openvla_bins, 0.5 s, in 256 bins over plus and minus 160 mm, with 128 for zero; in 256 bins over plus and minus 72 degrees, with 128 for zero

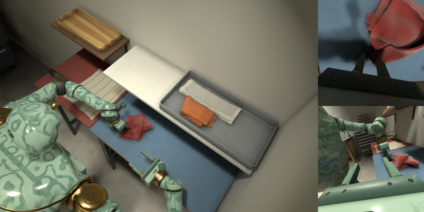R -98 241 1059, -77 -50 40, 64 -63 44, 69. L -213 128 1279, 11 51 85, 72 55 -42, 31. Base. Camera 1960, 5 -54 -84

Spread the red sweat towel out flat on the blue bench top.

128 128 128 128 128 128 159 129 131 132 128 128 128 36 128 128 128
